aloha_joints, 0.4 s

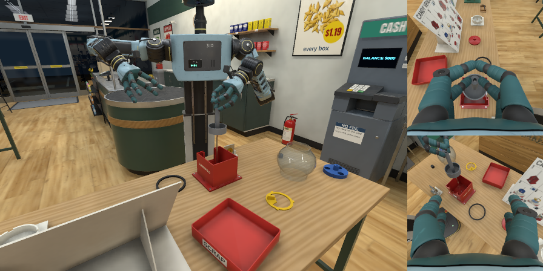R joints 55 99 -58 124 125 -48 43, 430 -260 390, 36 63 -68, 87 -50 0, 112, tips 19 -66 131, 19 66 131, -19 66 131, -19 -66 131. L joints 21 22 -27 122 -125 77 -109, 456 -1 339, 31 -73 -60, -92 -40 0, 0, tips 19 6 128, 19 -5 127, -19 -14 130, -19 13 130. Torso joints 805. Base. Camera 1190 -167 519, -91 14 -38, 16 99 -1
[0.364, 0.386, -0.468, 2.130, -2.180, 1.336, -1.901, 0.00, 0.019, 0.006, 0.128, 0.019, -0.005, 0.127, -0.019, -0.014, 0.130, -0.019, 0.013, 0.130, 0.966, 1.721, -1.013, 2.168, 2.183, -0.842, 0.750, 1.00, 0.019, -0.066, 0.131, 0.019, 0.066, 0.131, -0.019, 0.066, 0.131, -0.019, -0.066, 0.131, 0.805, 0.000, 0.000, 0.000]

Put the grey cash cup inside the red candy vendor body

[0.186, 0.405, -0.520, 1.974, -2.213, 1.093, -2.120, 0.00, 0.019, -0.001, 0.124, 0.019, 0.007, 0.121, -0.019, 0.008, 0.120, -0.019, -0.008, 0.120, 0.965, 1.720, -1.014, 2.167, 2.183, -0.841, 0.750, 1.00, 0.019, -0.066, 0.131, 0.019, 0.066, 0.131, -0.019, 0.066, 0.131, -0.019, -0.066, 0.131, 0.805, 0.000, 0.000, 0.000]
